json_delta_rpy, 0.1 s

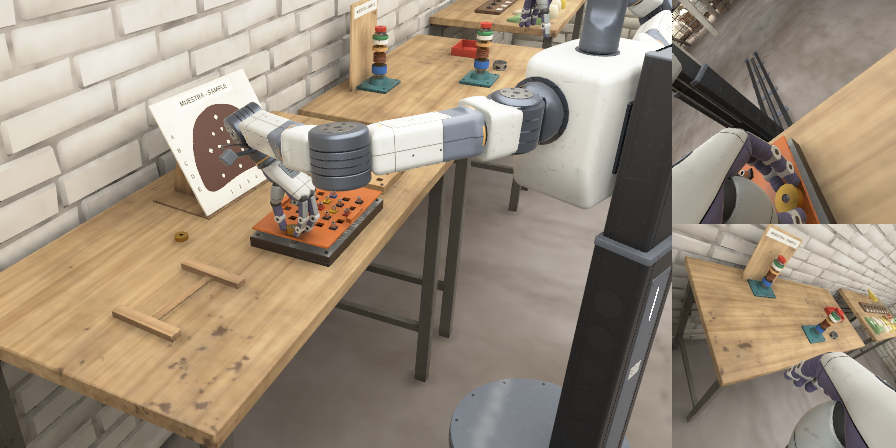R 398 -340 328, 0 0 -100, 88 -48 0, 96, tips 15 -12 123, 21 106 124, 4 106 125, -13 107 122, -28 104 102. L 374 485 61, 0 0 -100, 92 38 0, 21, tips 16 -26 124, 25 -60 126, 6 -64 125, -10 -43 56, -22 -42 51. Base. Camera -548 1207 726, 64 -59 -49, -67 -74 0

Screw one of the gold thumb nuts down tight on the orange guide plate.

{"left": {"position": {"x": 0.1, "y": -0.4, "z": 0.2}, "rotation": {"roll": 0.0, "pitch": 0.0, "yaw": 3.6}, "grip": 0.27, "thumb": {"thumb_x": -0.1, "thumb_y": 2.5, "thumb_z": 0.1}, "index": {"index_x": 0.2, "index_y": -2.2, "index_z": 0.2}, "middle": {"middle_x": -0.1, "middle_y": -2.4, "middle_z": 0.2}}}
